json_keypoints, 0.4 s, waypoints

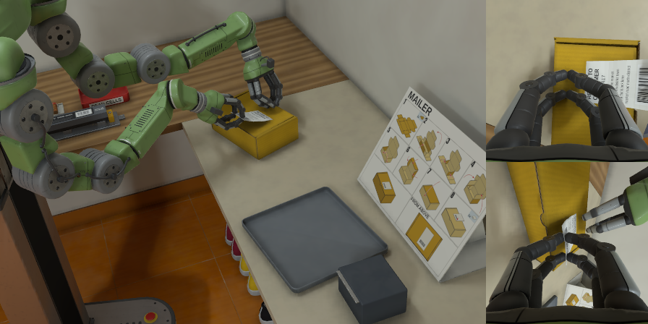R 520 283 128, 66 44 -62, 51 34 79, 0, tips 18 -10 144, 18 4 143, -18 5 143, -18 -8 144. L 627 365 104, 27 -37 -89, -81 -58 -1, 0, tips 19 6 146, 18 -6 146, -18 -8 145, -18 5 145. Base. Camera 564 -1337 1134, -2 81 -59, 99 -5 -10
{"right": {"points": [441.3, 230.1, 201.6, 514.9, 279.2, 119.9, 525.1, 286.0, 135.7], "thumb": [18.2, -9.8, 144.2], "index": [18.4, 4.2, 142.7], "middle": [-18.4, 5.2, 143.3], "ring": [-18.4, -8.2, 144.4]}, "left": {"points": [593.8, 410.2, 210.0, 618.6, 359.7, 103.6, 634.9, 371.3, 103.7], "thumb": [18.5, 6.5, 145.6], "index": [18.4, -6.3, 145.8], "middle": [-18.4, -7.5, 145.1], "ring": [-18.4, 5.3, 145.2]}, "base": [0.0, 0.0, 0.000]}

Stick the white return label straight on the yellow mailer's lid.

{"right": {"points": [467.7, 140.7, 226.4, 539.6, 188.6, 142.1, 553.1, 197.5, 162.7], "thumb": [18.2, -13.2, 145.6], "index": [18.4, 8.6, 145.5], "middle": [-18.4, 8.8, 145.0], "ring": [-18.4, -10.2, 145.4]}, "left": {"points": [575.8, 397.4, 221.4, 600.2, 346.5, 115.1, 616.5, 358.1, 115.1], "thumb": [18.5, 3.5, 144.8], "index": [18.4, -3.0, 144.7], "middle": [-18.4, -4.7, 143.9], "ring": [-18.4, 1.7, 144.4]}, "base": [0.1, 0.1, 0.000]}
